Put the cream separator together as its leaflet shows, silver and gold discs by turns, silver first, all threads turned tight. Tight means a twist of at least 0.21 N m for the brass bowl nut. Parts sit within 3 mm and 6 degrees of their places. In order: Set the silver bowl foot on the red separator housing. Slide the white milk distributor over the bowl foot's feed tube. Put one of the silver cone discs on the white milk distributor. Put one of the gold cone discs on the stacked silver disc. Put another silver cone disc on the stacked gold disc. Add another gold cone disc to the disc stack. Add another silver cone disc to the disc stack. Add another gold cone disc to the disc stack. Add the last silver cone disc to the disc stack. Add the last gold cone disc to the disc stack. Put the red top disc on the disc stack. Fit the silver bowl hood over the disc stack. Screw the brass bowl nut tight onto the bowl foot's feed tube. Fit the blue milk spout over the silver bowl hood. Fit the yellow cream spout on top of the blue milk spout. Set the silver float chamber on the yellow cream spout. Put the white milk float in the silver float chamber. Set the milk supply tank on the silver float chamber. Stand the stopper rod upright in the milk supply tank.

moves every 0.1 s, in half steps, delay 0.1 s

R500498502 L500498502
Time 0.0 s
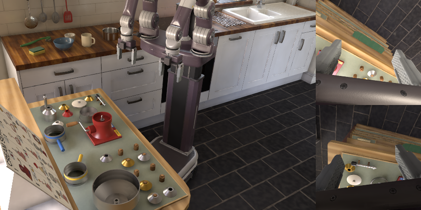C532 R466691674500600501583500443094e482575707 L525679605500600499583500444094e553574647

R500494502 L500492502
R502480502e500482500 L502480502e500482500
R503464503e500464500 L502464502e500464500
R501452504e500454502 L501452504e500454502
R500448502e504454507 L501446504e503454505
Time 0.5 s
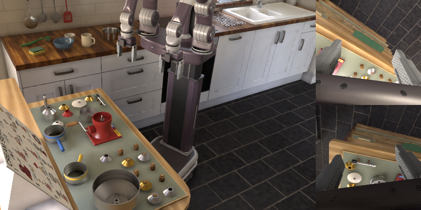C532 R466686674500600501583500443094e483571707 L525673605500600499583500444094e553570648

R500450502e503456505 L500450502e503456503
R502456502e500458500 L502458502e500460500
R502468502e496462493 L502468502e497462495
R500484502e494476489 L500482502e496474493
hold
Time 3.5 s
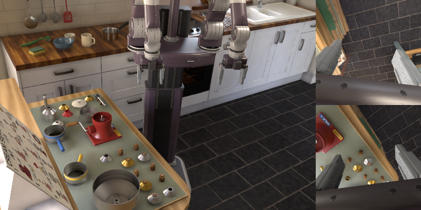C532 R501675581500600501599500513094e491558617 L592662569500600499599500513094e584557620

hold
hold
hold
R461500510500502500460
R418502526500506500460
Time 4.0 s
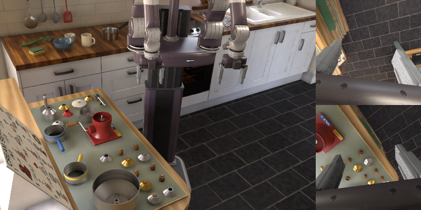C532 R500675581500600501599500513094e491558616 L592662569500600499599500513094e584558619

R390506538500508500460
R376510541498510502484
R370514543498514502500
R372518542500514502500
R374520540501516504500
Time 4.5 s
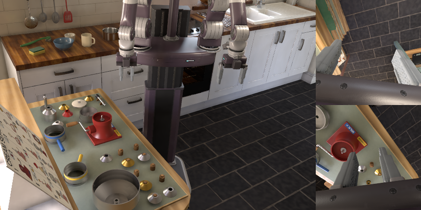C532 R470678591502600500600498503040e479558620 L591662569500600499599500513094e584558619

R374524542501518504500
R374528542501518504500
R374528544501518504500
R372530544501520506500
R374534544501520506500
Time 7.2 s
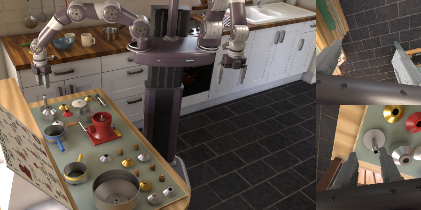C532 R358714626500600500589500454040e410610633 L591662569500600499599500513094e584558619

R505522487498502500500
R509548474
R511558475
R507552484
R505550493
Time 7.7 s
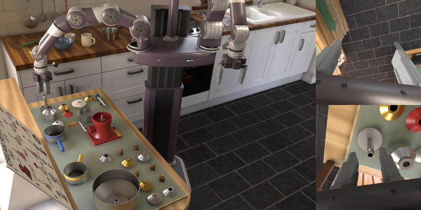C532 R360724622500600500588500453040e409617630 L591662569500600499599500513094e584558619

R503546497
R502544502
R502538502
R502522502
hold
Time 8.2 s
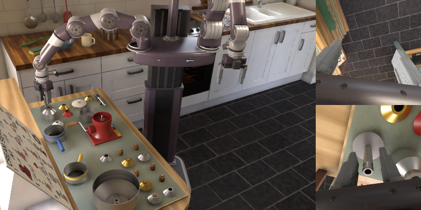C532 R360736621500600500588500453040e408628629 L591662569500600499599500513094e584558619

hold
R502496502500500500473
hold
hold
R502498502500500500496
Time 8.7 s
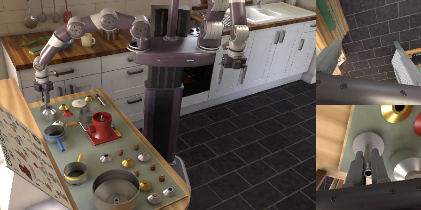C532 R360736621500600500588500453015e408629629 L591662569500600499599500513094e584558619

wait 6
R502484502
R504466501
R510434498
R523408491
R550406475
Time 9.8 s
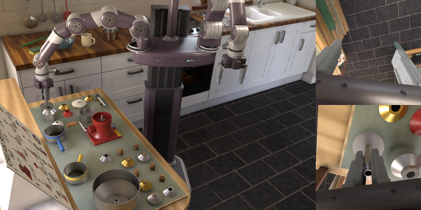C532 R361730621500600500588500453015e409622629 L591662569500600499599500513094e584558619

R581418458
R601436445
R608448440
R610460441500498498500
R612466441
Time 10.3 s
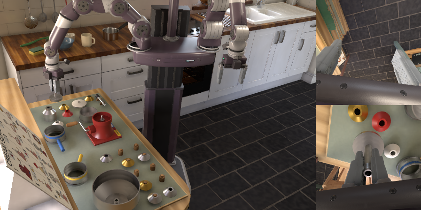C532 R381710609499600500588501453015e420596622 L591662569500600499599500513094e584558619

R614472438
R615476438500498498500
R616482440
R616486440498498498500
R615490438
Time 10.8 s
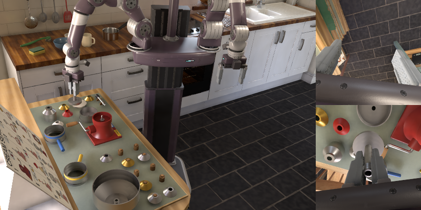C532 R411704593499600501589501454015e436584610 L591662569500600499599500513094e584558619

R614492438
R605496444499498496500
R594498453
R572500464
R552500474
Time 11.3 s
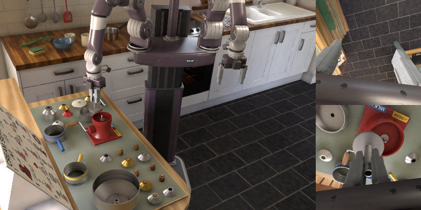C532 R439703578500600500589500455015e453580598 L591662569500600499599500513094e584558619

R528498488
R509498496
R502498500
hold
hold
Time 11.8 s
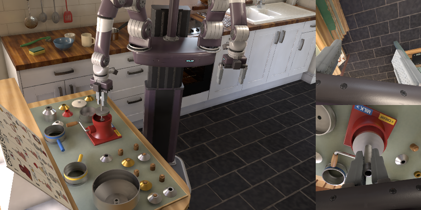C532 R445703574501600500589500455015e457580595 L591662569500600499599500513094e584558620

R500502498
R499510494498500502500
R497514497
R500514500
R501516504
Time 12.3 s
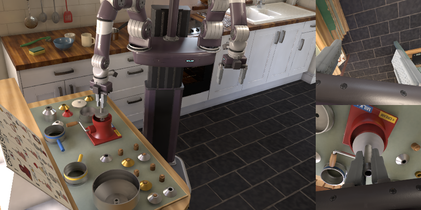C532 R445706573500600500590500455015e457582594 L591662569500600499599500513094e584558620

R501518504
R500512502
R500504502
hold
hold
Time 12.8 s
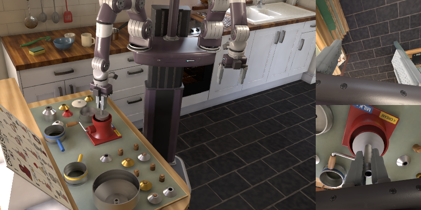C532 R445709573499600499589500455015e456585592 L592662569500600499599500513094e584558619

R500502502500512500500
R500502502500524500500
R500502502500528498500
R500502502500528498500
R500502502500528500500
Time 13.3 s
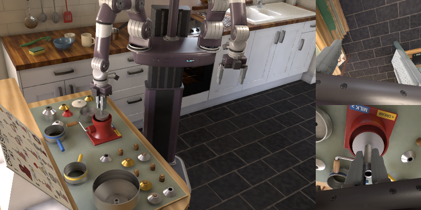C532 R445709573500600500581500442015e456585592 L591662569500600499599500513094e584558619

R502502502498526500500
R502502502498516500500
hold
hold
hold
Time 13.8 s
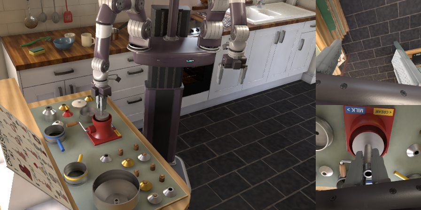C532 R445709573500600500572500430015e456586592 L591662569500600499599500513094e584558619

R502512502
R502526502
R503528503
R500516502500502498518
hold
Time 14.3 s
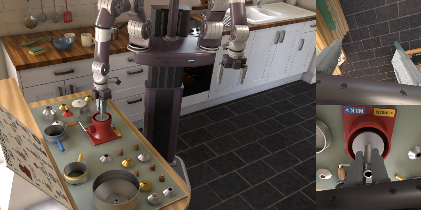C532 R445714573500600499572500430015e455589590 L591662569500600499599500513094e584558619

R502498502500500500500
hold
hold
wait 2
R500498502
hold
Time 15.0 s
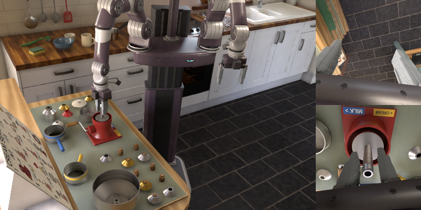C532 R445714573500600500571500430034e455589590 L591662569500600499599500513094e584558620

R498498502
hold
hold
hold
R501484504
R501466504
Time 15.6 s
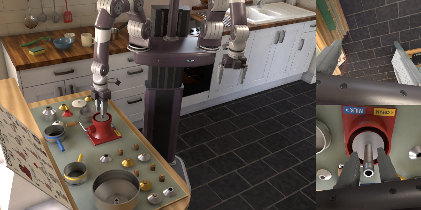C532 R445714573500600500571500430034e454589590 L591662569500600499599500513094e584558620

R503438503
R495418503500498500540
R459428511500486500500
R422452519500474500500
R398488522502464502500
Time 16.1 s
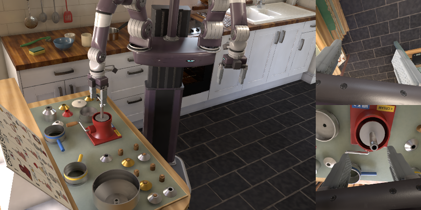C532 R439698574500600499576499435074e456577598 L592662569500600499599500513094e584558619

R389518524502456502500
R388540522502450502500
R393550523500446502500
R399558524500444502500
R405564525500444502500
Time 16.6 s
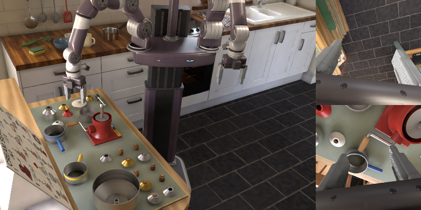C532 R411705579501600499596499473074e439586602 L591662569500600499599500513094e584558619

R411574522501448504500
R418578520499454504500
R432574517499464504500
R446568514500472502500
R463552510500482502500
